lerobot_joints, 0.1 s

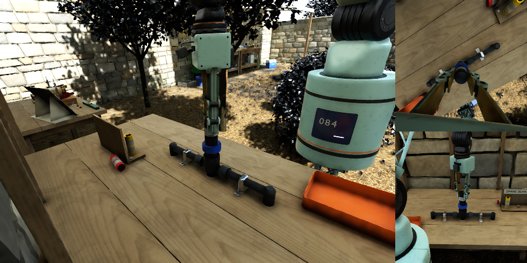R joints 26 33 132 0 14 -168, 529 -244 184, 1 0 -100, -62 -79 0, 39. Torso joints 241. Camera 944 116 411, -64 -65 -42, -69 72 -5
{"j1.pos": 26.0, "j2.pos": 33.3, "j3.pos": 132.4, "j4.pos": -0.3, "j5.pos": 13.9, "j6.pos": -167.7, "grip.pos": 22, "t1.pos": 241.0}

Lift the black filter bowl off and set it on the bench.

{"j1.pos": 26.0, "j2.pos": 29.4, "j3.pos": 131.3, "j4.pos": -0.2, "j5.pos": 19.2, "j6.pos": -167.8, "grip.pos": 17, "t1.pos": 241.1}
